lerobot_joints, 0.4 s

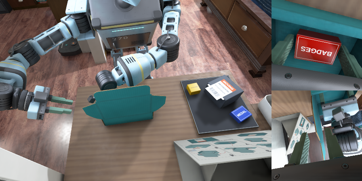R joints 124 51 -73 67 138 -85 -70, 618 -270 201, 0 85 -53, -100 0 -1, 30. L joints 127 -11 -94 59 -88 88 -20, 543 -119 20, 0 1 -100, -100 0 0, 82. Torso joints 254. Base. Camera 965 -24 708, -60 2 -80, 13 99 -7
{"right_j1.pos": 124.4, "right_j2.pos": 51.3, "right_j3.pos": -72.7, "right_j4.pos": 67.3, "right_j5.pos": 137.6, "right_j6.pos": -85.1, "right_j7.pos": -70.3, "right_grip.pos": 27, "left_j1.pos": 126.9, "left_j2.pos": -11.1, "left_j3.pos": -93.5, "left_j4.pos": 59.2, "left_j5.pos": -87.8, "left_j6.pos": 87.6, "left_j7.pos": -19.6, "left_grip.pos": 74, "t1.pos": 253.7, "forward.pos": 0.0, "left.pos": 0.0, "turn_left.pos": 0.0}

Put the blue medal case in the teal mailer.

{"right_j1.pos": 124.4, "right_j2.pos": 51.3, "right_j3.pos": -72.7, "right_j4.pos": 67.3, "right_j5.pos": 137.6, "right_j6.pos": -85.1, "right_j7.pos": -70.3, "right_grip.pos": 27, "left_j1.pos": 133.2, "left_j2.pos": -10.1, "left_j3.pos": -89.3, "left_j4.pos": 60.4, "left_j5.pos": -83.9, "left_j6.pos": 93.3, "left_j7.pos": -7.9, "left_grip.pos": 74, "t1.pos": 253.7, "forward.pos": 0.0, "left.pos": 0.0, "turn_left.pos": 0.0}
